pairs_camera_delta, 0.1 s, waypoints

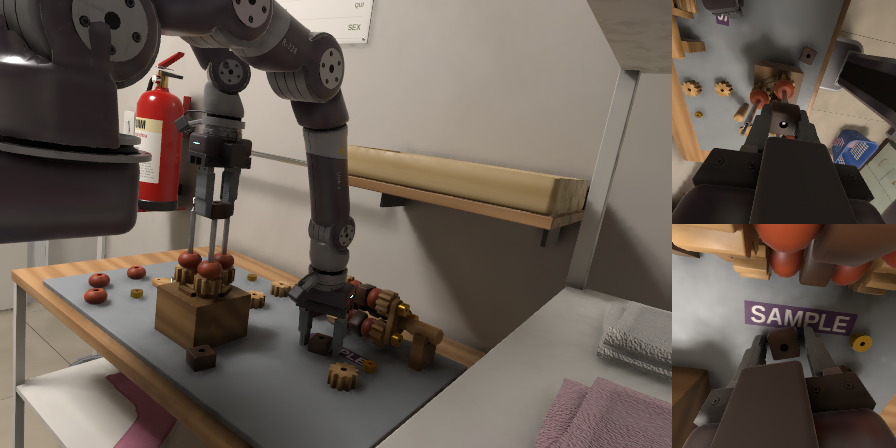R -28 220 839, -9 95 31, 93 20 -32, 56. L -206 -27 768, -14 97 19, -61 6 -79, 36. Base. Camera 405, 14 -97 -19

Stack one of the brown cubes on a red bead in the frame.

R: position x=+0 y=+0 z=+0 rotation rx=+0.1 ry=+0.0 rz=-0.1 | L: position x=-1 y=+8 z=+1 rotation rx=+0.0 ry=+0.0 rz=-0.1 grip=-4 | base forward=+0 left=+0 turn_left=+0.0
